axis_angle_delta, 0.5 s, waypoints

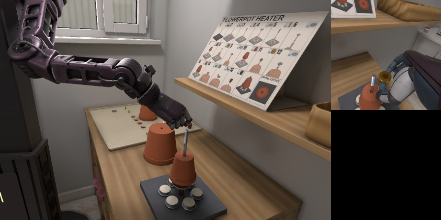R -248 -576 1071, 39 -31 -87, -60 -80 2, 10, tips 14 23 91, 15 53 92, 5 38 52, -9 36 47, -18 35 43. Base. Camera -762 -467 1319, 92 -13 -37, -12 -99 5

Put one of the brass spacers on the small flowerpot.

position: 1.1 -2.5 -0.8; rotation: -0.74 0.55 0.38 1.2; gripper: 0.0; thumb: 0.0 0.7 -0.3; index: 0.1 -0.9 -0.4; middle: 0.0 0.0 0.1; ring: 0.0 -0.1 0.1; little: 0.1 -0.1 0.1
base: 0.0 0.0 0.0
